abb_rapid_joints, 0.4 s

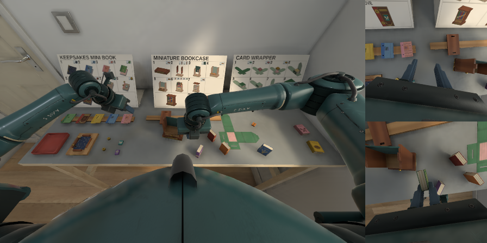R joints 85 24 -99 115 -112 82 91, 390 -36 114, 21 1 -98, 5 -100 0, 14. L joints 49 56 -49 113 -122 80 30, 503 254 156, 43 -11 -89, -28 -96 -1, 44. Torso joints 417. Base. Head 0 50. Camera 107 0 541, 65 0 -76, 0 -100 0
T_ROB_R: MoveAbsJ [84.6,23.8,-99.0,115.5,-111.7,82.2,91.4], vmax, fine, tool0;
T_ROB_R: g_MoveTo 13.8;
T_ROB_L: MoveAbsJ [49.1,56.3,-48.8,113.1,-121.7,80.2,29.6], vmax, fine, tool0;
T_ROB_L: g_MoveTo 44.1;
Set_torso [417.3];
Set_base [0.0,0.0,0.0];
Set_head [0.0,49.7];

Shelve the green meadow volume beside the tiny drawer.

T_ROB_R: MoveAbsJ [82.6,5.0,-97.7,105.6,-111.1,88.7,112.4], vmax, fine, tool0;
T_ROB_R: g_MoveTo 9.3;
T_ROB_L: MoveAbsJ [49.1,56.2,-48.8,113.0,-121.7,80.2,29.6], vmax, fine, tool0;
